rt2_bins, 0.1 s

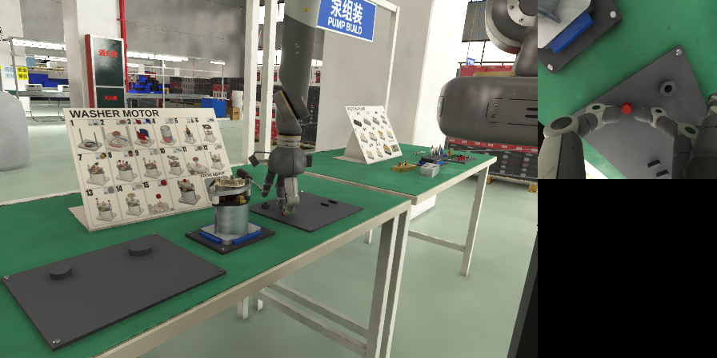R 496 -183 12, 0 0 -100, 57 -82 0, 16, tips 0 -21 157, 30 125 156, 0 19 160, -30 122 159. Base. Camera 184 688 328, 37 -90 -24, -92 -39 5

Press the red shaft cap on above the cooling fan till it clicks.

0 128 128 128 128 128 128 229 128 128 128 128 128 128 128 128 128 128 128 128 128 128 128
